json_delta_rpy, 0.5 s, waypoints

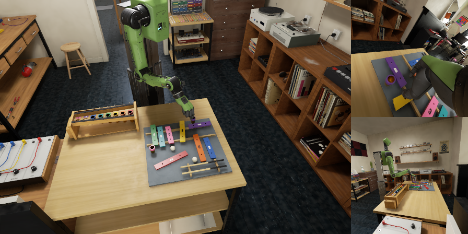R 488 -166 98, -1 1 -100, 100 -5 -1, 25, tips 15 19 124, 15 75 125, 6 43 74, -10 40 66. Base. Camera 1130 -896 981, -53 51 -68, 72 69 -3

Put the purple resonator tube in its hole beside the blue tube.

{"arm": {"position": {"x": 3.6, "y": 43.5, "z": -20.0}, "rotation": {"roll": -0.5, "pitch": -0.3, "yaw": 8.3}, "grip": 0.25, "thumb": {"thumb_x": -0.1, "thumb_y": -0.7, "thumb_z": 0.3}, "index": {"index_x": -0.1, "index_y": -0.3, "index_z": 0.0}, "middle": {"middle_x": -0.1, "middle_y": 0.2, "middle_z": 0.3}, "ring": {"ring_x": 0.0, "ring_y": -0.6, "ring_z": -0.7}}}
